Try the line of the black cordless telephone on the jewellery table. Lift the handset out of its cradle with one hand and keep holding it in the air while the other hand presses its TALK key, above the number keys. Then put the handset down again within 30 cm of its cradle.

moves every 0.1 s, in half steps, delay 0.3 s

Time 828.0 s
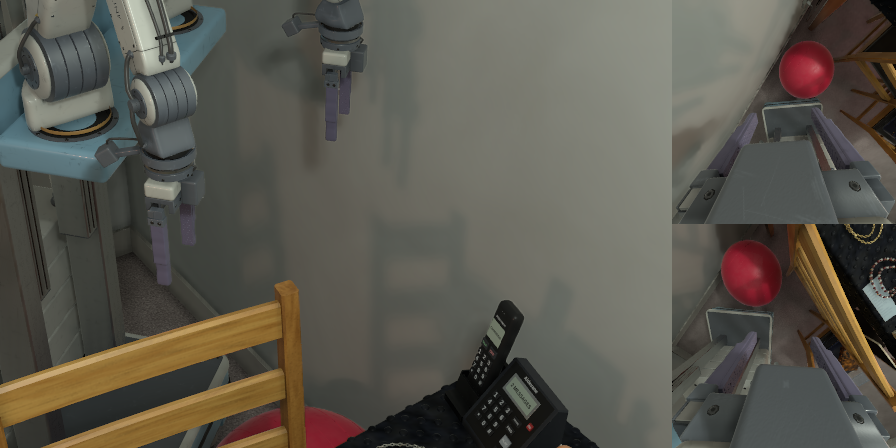C535 R455712520500600500477500403080e429588552 L509710611500600500477500403080e467594641

hold
R506496502
R515490504500498497500
R535476507499494494500
R557464511502488491500
R583452513502484487500
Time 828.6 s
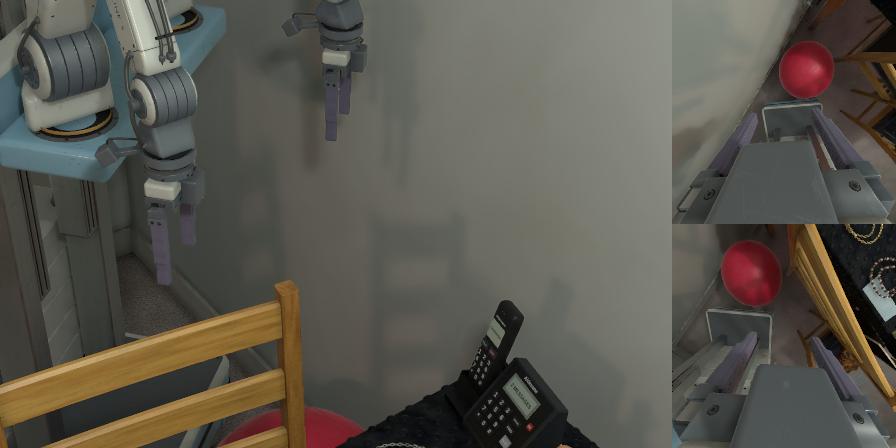C535 R455712520500600500477500403080e429588552 L509710611500600500477500403080e467594641

R605446514502482484500
R620446513502480481500
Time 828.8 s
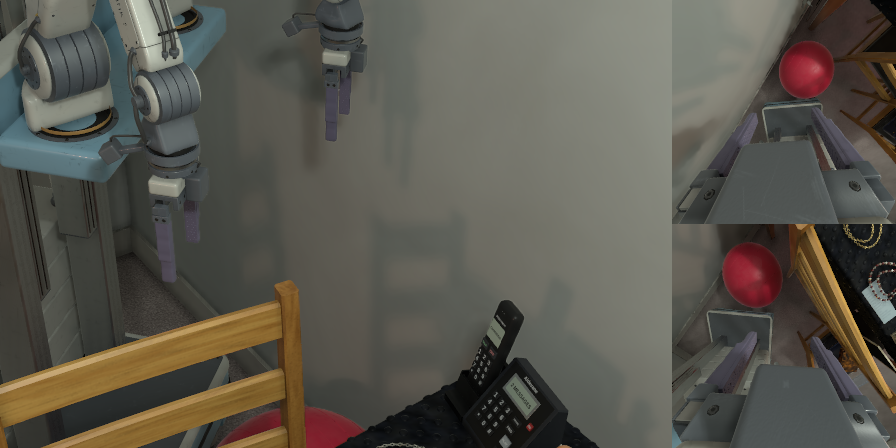C535 R457711521501600500478500402080e429587554 L509710611500600500477500403080e467594641

R629452512502480481500
R634464508502478481500
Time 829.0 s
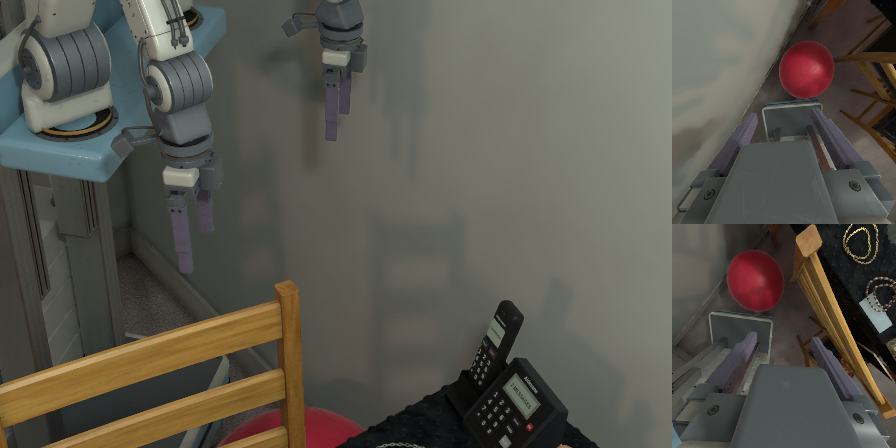C535 R464707522504600500482501402080e429587556 L509710611500600500477500403080e467594641

R636474505502478481500
R637486501502478481500
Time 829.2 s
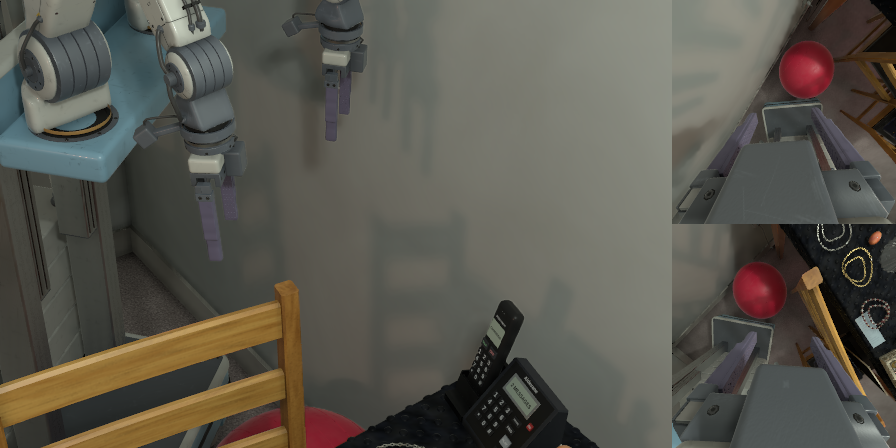C535 R474702523509600501488502401080e430587558 L509710611500600500477500403080e467594641

R638498496502480481500
R639510492503480480500
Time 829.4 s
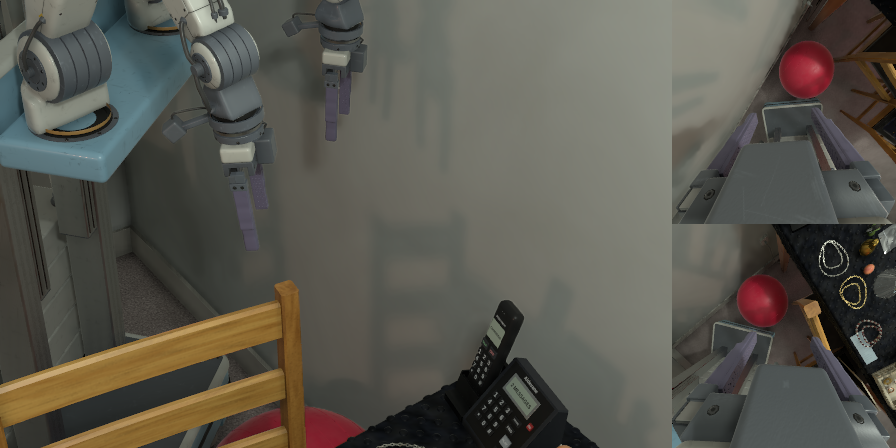C535 R485699524515599502495503400080e433588557 L509710611500600500477500403080e467594641

R637520488503480480500
R634528486503478480500
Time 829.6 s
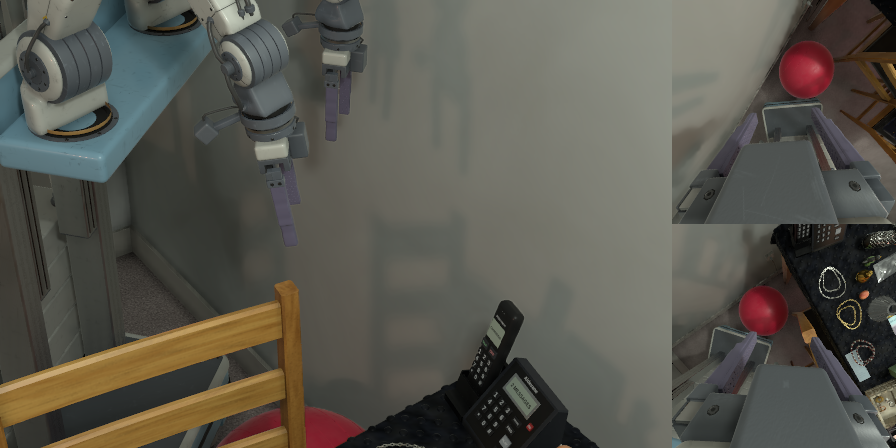C535 R497697524520598504501504400080e438590556 L509710611500600500477500403080e467594641

R632536484500478480500
R629544482500478480500
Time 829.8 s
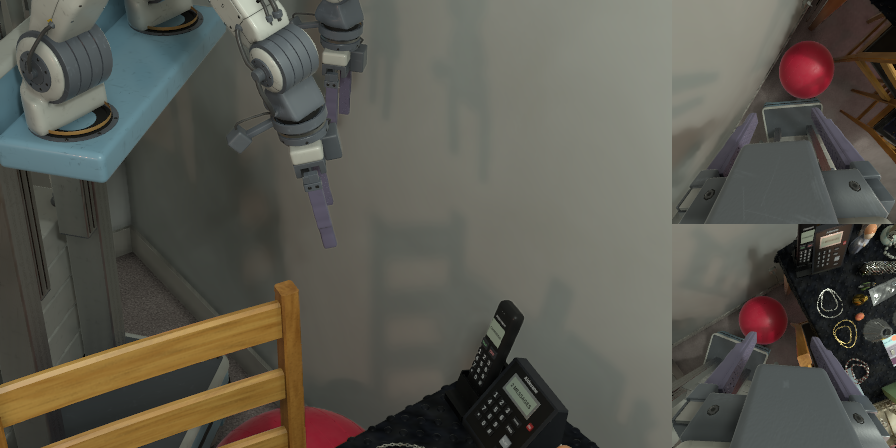C535 R509697523524597506508504400080e444593553 L509710611500600500477500403080e467594641

R628550479500480480500
R625556477502480481500
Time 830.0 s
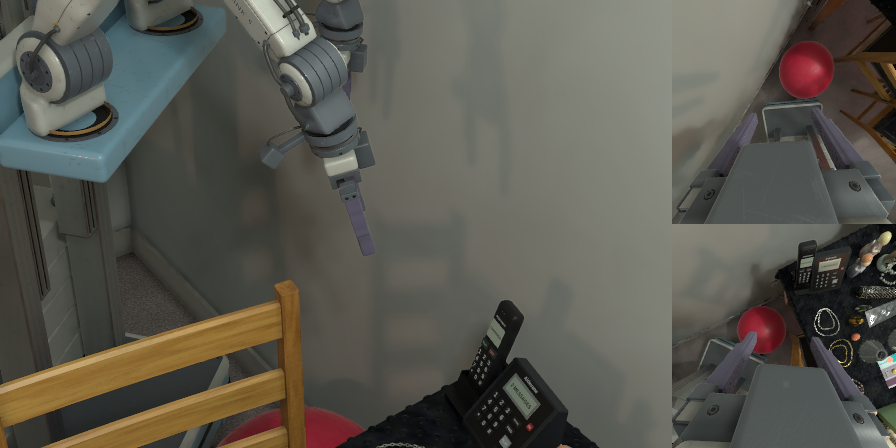C535 R518699522528596508513505401080e451598550 L509710611500600500477500403080e467594641

R621560476502480481500
R610564478502482481500
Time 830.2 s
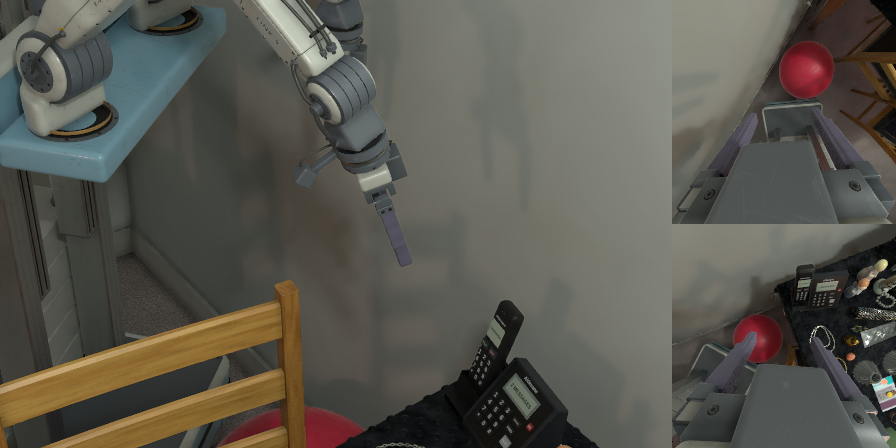C535 R532703521534593511521504402080e458604546 L509710611500600500477500403080e467594641

R596566482500484483500
R576562489500490487500
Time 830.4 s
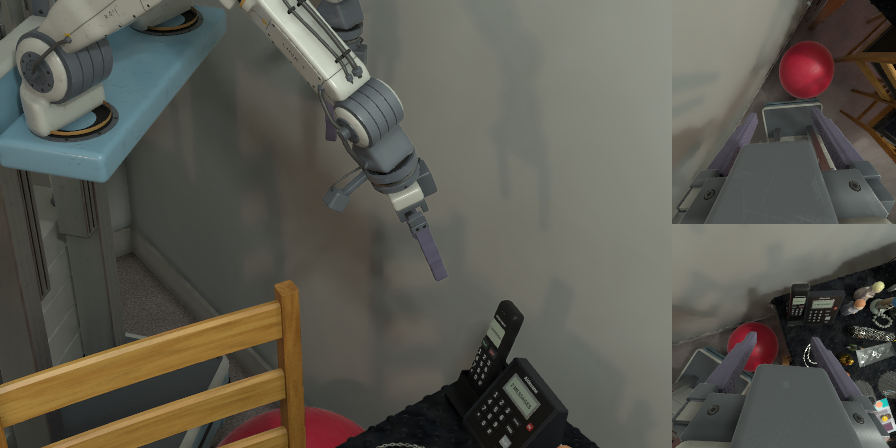C535 R543708519538591514527503404080e465612543 L509710611500600500477500403080e467594641

R555554497500494493500
R536540499
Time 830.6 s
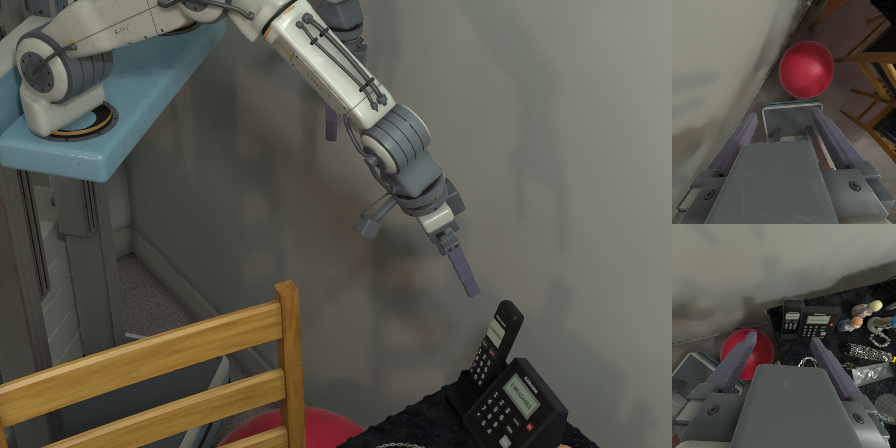C535 R551712518541590516532502405080e471622540 L509710611500600500477500403080e467594641

R519526502500498497500
R509514502
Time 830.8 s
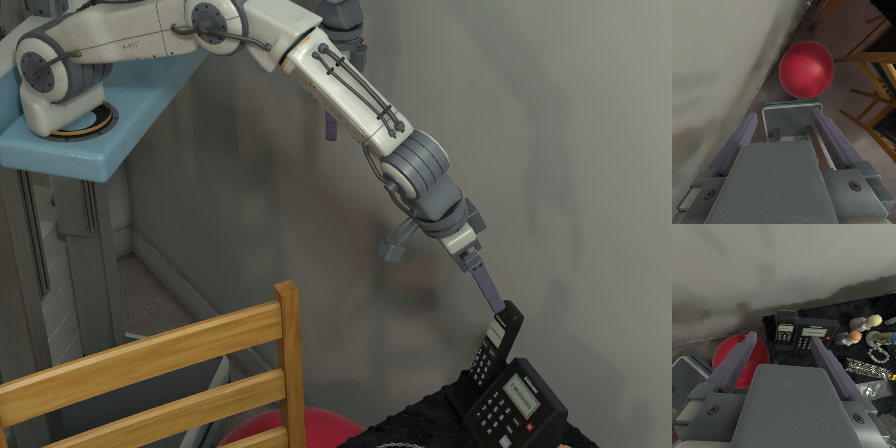C535 R560719516545588519537501407080e475630538 L509710611500600500477500403080e467594641

R504506501
hold
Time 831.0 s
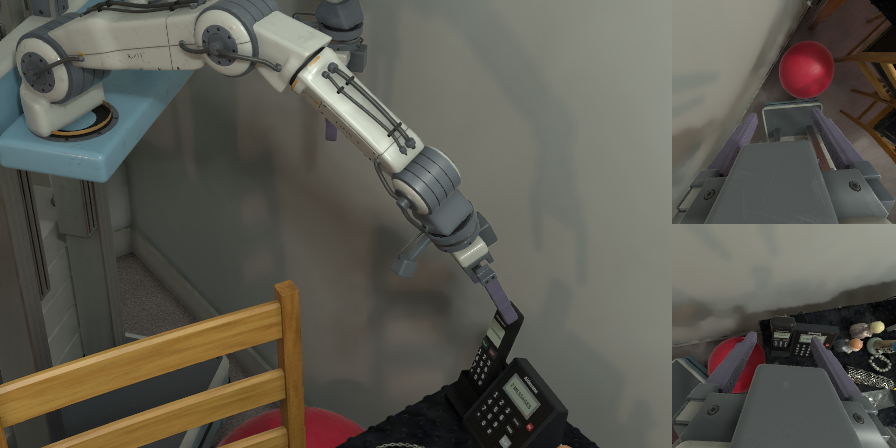C535 R564723516545587519538501408080e477636537 L509710611500600500477500403080e467594641

hold
hold
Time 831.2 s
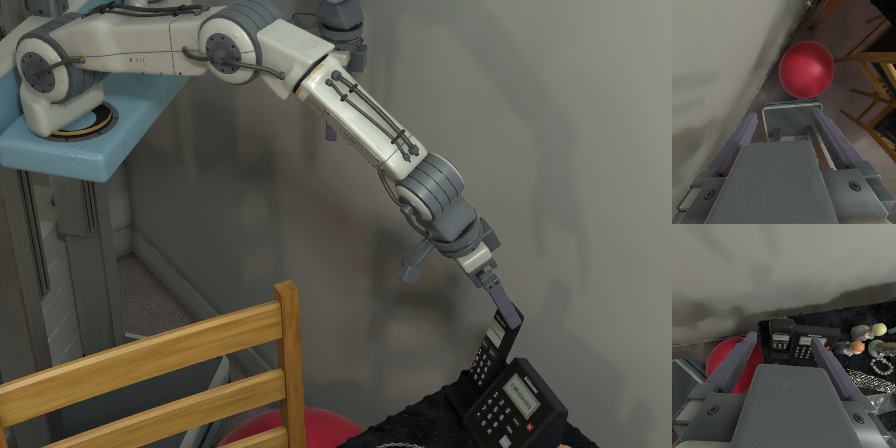C535 R565724516546587519539500408080e478638537 L509710611500600500477500403080e467594641

R502506501
R504514505
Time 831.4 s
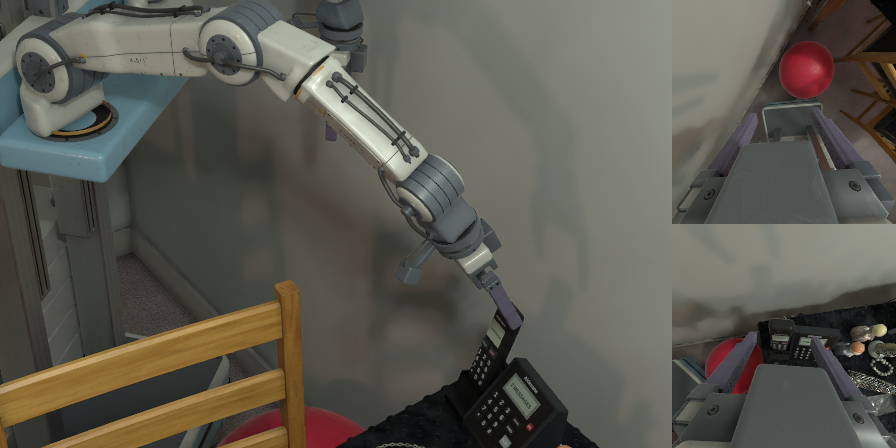C535 R565724516546587519539500408080e478638537 L509710611500600500477500403080e467594641

R510526510
R516538512
R522550514
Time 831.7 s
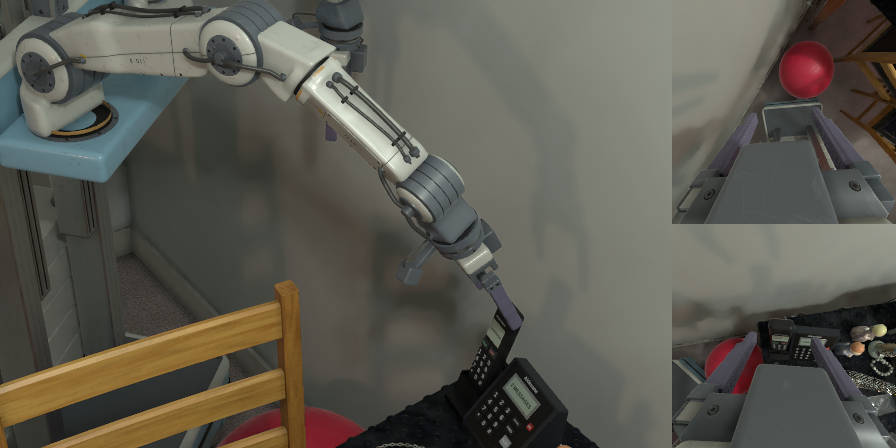C535 R566725516546587519539500408080e478638537 L509710611500600500477500403080e467594641

R525556514
R525554514
